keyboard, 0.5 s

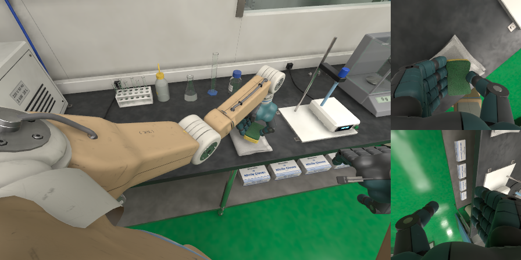R 497 513 254, 28 87 41, -3 -42 91, 88, tips 0 -58 181, 43 55 184, 14 55 184, -14 55 184, -43 55 184. L 259 595 540, 8 99 10, 82 -1 -57, 46, tips 0 39 181, 43 -32 183, 14 -32 183, -14 -32 183, -43 -32 183. Camera 689, 0 75 66, 100 0 0

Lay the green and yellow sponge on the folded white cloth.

L> a9 f28 w2 x15
